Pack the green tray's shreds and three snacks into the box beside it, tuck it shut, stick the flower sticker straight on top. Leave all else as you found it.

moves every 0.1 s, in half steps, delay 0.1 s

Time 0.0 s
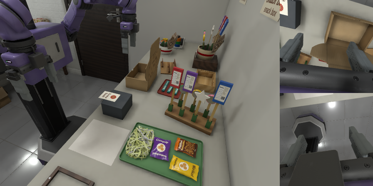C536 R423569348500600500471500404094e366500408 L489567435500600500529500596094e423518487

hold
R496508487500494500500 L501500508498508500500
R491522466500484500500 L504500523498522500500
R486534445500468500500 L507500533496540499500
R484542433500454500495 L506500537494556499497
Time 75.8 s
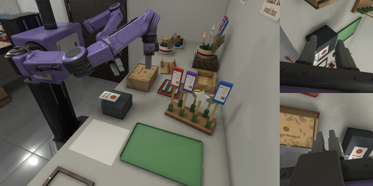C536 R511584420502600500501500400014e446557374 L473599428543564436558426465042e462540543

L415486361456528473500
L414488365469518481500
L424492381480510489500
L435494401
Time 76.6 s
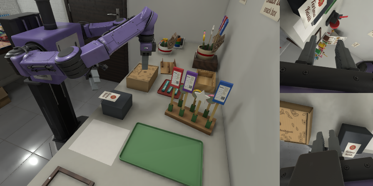C536 R508583416500600500502500400014e444555370 L451596393539535415537409480042e471556510

L500500500
hold
B499500503
B494500516
B487500533
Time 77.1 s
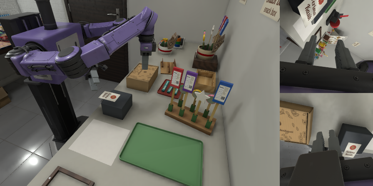C536 R508583417500600500502500400014e444555370 L451596393539535415537409480042e471556510

R497498506 B483499545
R495496507 L497496506 B484499544
B489500530
B495500511
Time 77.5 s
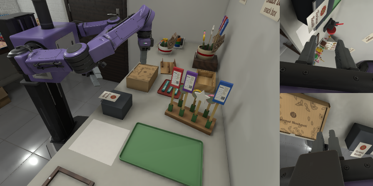C536 R506583435500600500514500401014e448555380 L452596404548534420539409485042e458556522

R504504490 L503504492
R503502494
hold
hold
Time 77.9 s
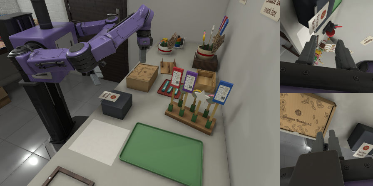C536 R506583436500600500516500401014e448555382 L453597405550535421540409485042e456556524

hold
R500500498
hold
hold
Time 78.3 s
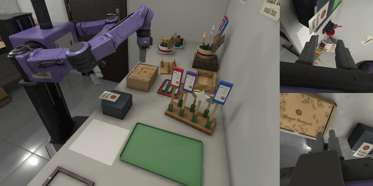C536 R505583437500600500516500401014e448555382 L452596405550535421540409485042e456556524

hold
L503524492
L509550483
L514568474
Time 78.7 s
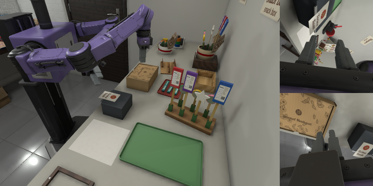C536 R505583437500600500516500401014e448555382 L453597405550535421540409485042e456557524

L519566469
L522550463
L522530463
L517514472
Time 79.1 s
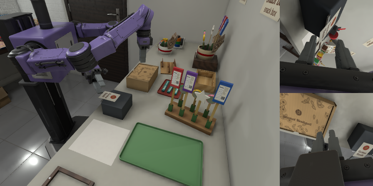C536 R506583437500600500516500401014e448555382 L455607400550535421540409485042e456563519

L508506485500502500460
L503502494
hold
L500500500
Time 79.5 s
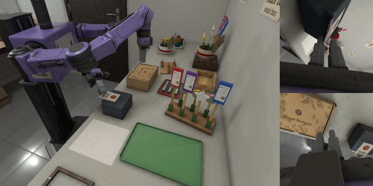C536 R505583437500600500516500401014e448555382 L458609397550535420540409485001e456564516

L500496500
L502472498
L507442497
L511416498
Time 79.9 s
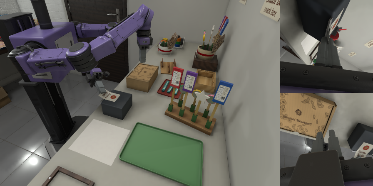C536 R506583437500600500516500401014e448555382 L458608397549535420540409485000e456564516

L512410504
L523424524
L535448548e494466562
L556470582e492482598
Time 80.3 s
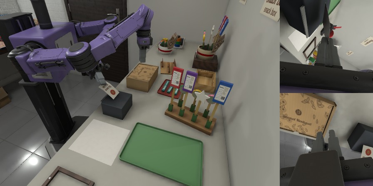C536 R505583437500600500516500401014e448555382 L460595397549535420540409485000e455554519

L570484608
L581492626
L586496633
L588498636
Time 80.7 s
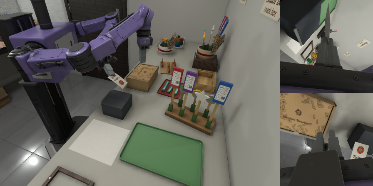C536 R506583437500600500516500401014e448555382 L470591412549535420540409485000e453551537

L589500638500502500500
L589500638e435504625
L589500638e434508609
L588502636e435502591
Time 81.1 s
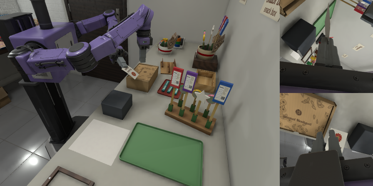C536 R505583437500600500516500401014e448555382 L484591434549535420539409485000e445551559

L583502629e438490571
L571508611e449486551
L557514588
L536512554
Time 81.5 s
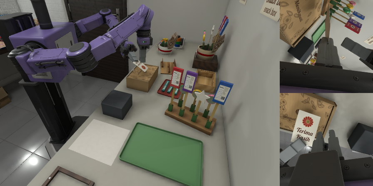C536 R505583437500600500516500401014e448555382 L498592455548535420540409485000e435551572

hold
L507502509
hold
hold
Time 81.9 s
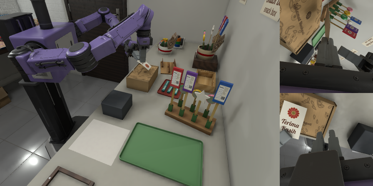C536 R506583437500600500516500401014e448555382 L502593462548534420539409485000e432549574

hold
R512516526 L500522500
R528534553 L498542498
R545554586 L498558500500498500500
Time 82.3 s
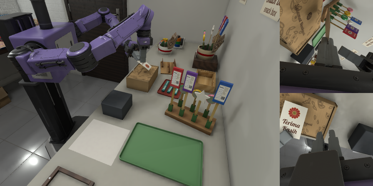C536 R506584438500600500516500401014e448555383 L502595462549535420539409485000e432550574

R552570604e517536622 L498560502500498500500
R542586594502500502500e511544609 L494554501
R523600573e506552578 L492544501e500556510
R505598543504500503500e504552537 L492528501e496540510
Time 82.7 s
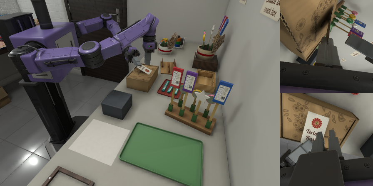C536 R514596453498600500516500401014e451560400 L502604462549535420540409485000e434560575

R497590522504500503500
R494570509 L498504500
R495550503 L500500500500500500511
R498528502499500496500 L502496498
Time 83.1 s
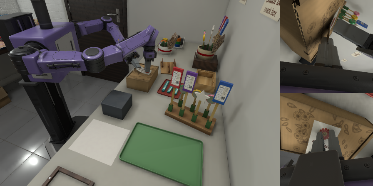C536 R514609457497600501516502401014e452568404 L501607462549535420539409485000e434565576

R500514500497500491500 L502492498
R500510500496500489500 L502492498
R500508500496500489500 L500496500
R500508500495500491500 L488498510
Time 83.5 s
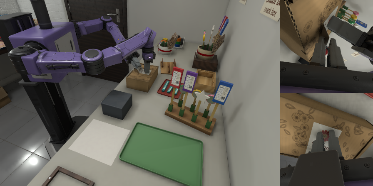C536 R513611457502600500516499401014e452569402 L501606462549535420539409485012e434564576

R498506500 L474496522
R496490499500500500500 L462492532
R489474502501500504500e502494502 L456490535
R470470511503500509500 L454486535
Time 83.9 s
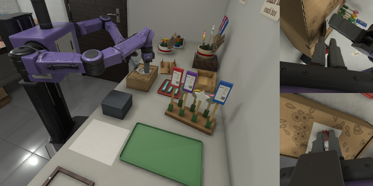C536 R513611457504600499516498401014e452569400 L497605466549535420539409485012e430564579

R450476518504500511500 L456484534
R442496521504500511500 L468486523
R449514518502500511500
R468528511
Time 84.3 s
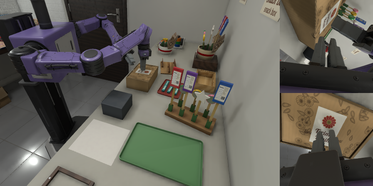C536 R506607460500600501516501401014e452568398 L491603471550535420539409485012e423562584

R485532506
R493524503500500498500e499522494
R498514500497500491500e499516492
R498510500496500487500
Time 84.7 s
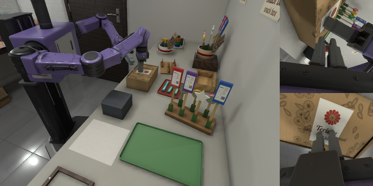C536 R503611461498600501516501401014e452570397 L490602471549535420539409485012e422561585

R498508500496500487500
R498508500
hold
hold
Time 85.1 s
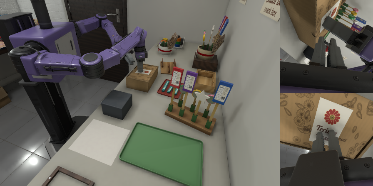C536 R503611461505600499516498401014e452571395 L490602471549535420539409485012e422561585

hold
R502474498499500504500 L502478512500500500521
R505436493501500506516 L502454527500500500540
R504390476501500506500e498438502 L504432537500500500539
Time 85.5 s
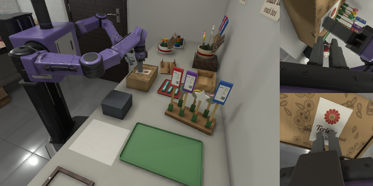C536 R503610461504600499516498401015e452570395 L491601472549535420540409485033e422560585

R495364457503500507531e495426483 L504426541500500500528
R485360429e487424453 L506426541
R478370409501500504517e480422434 L508430542
R474392409e477436429 L505450531
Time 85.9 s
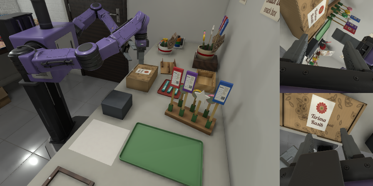C536 R502589454501600500516500401073e451559393 L491590478549534420540409485076e416543583

R476416423
R484446451
R492474474
hold
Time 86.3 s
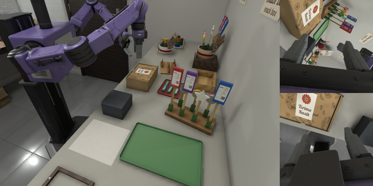C536 R499576442500600500516500401075e447550383 L491585481549535420540409485076e411533581

L502500500
hold
hold
hold
